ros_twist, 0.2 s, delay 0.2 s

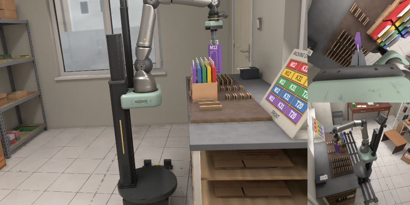R 479 -7 1159, 1 0 -100, -74 -67 0, 1. Base. Camera 162 -1702 1251, -4 97 -25, 100 3 -7

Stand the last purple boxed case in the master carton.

twist: {linear: {x: -0.116, y: 0.026, z: 0.028}, angular: {x: 0.00, y: 0.01, z: -0.69}}
gripper: {position: 0.001}
cmd_vel: {linear: {x: 0.000, y: 0.000}, angular: {z: 0.00}}
